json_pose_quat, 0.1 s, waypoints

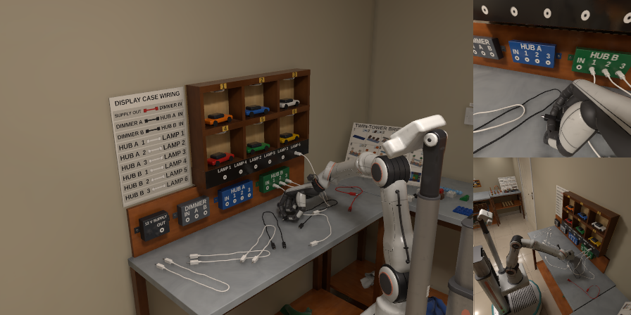R 641 -87 7, 1 50 -87, 100 -6 -2, 0, tips 24 52 154, 26 81 157, 9 62 93, -14 58 84, -30 58 75. Base. Camera -475 1135 835, 72 -62 -31, -66 -75 -4
{"arm": {"position": [0.641, -0.087, 0.007], "rotation": [0.185, -0.704, -0.661, -0.183], "gripper": 0.000, "thumb": [0.024, 0.052, 0.154], "index": [0.026, 0.081, 0.157], "middle": [0.009, 0.062, 0.093], "ring": [-0.014, 0.058, 0.084], "little": [-0.030, 0.058, 0.075]}, "base": [0.000, 0.000, 0.000]}

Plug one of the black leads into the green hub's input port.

{"arm": {"position": [0.642, -0.088, 0.033], "rotation": [0.184, -0.704, -0.662, -0.182], "thumb": [0.025, 0.060, 0.151], "index": [0.027, 0.072, 0.153], "middle": [0.009, 0.063, 0.090], "ring": [-0.015, 0.059, 0.081], "little": [-0.030, 0.059, 0.072]}}
